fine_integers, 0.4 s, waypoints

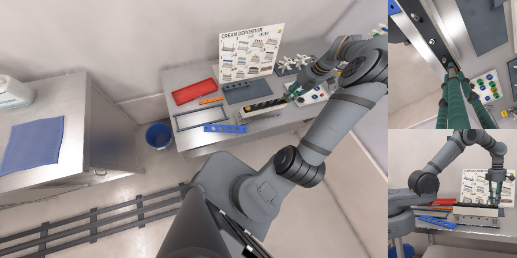R 647 24 146, 0 0 -100, 43 90 0, 28. Base. Camera -15 201 766, 29 21 -93, 59 -81 0
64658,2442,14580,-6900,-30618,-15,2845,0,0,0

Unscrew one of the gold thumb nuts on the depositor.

64662,2444,14572,-7298,-30527,-25,1646,-4,2,-1
